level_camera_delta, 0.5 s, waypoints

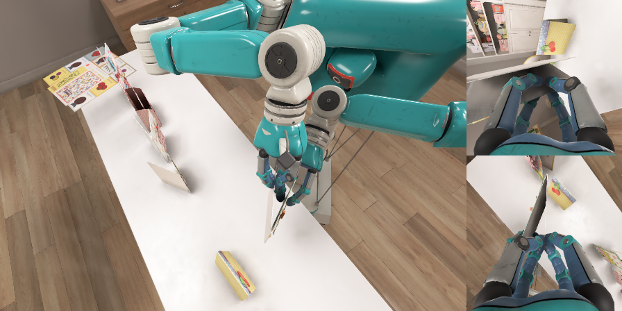R 52 395 169, -6 90 -43, -64 30 71, 0, tips 0 -5 123, 7 0 123, 0 6 123, -6 0 123. L 85 489 168, -42 49 -76, -45 62 64, 13, tips 0 12 124, 13 0 124, 0 -14 123, -14 0 123. Camera 683, -5 87 49, 100 6 0

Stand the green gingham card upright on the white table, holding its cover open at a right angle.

R500500500t500519486i479499486m500479485r523500483 L500500500500500500487t500495500i490500500m500505501r508500500
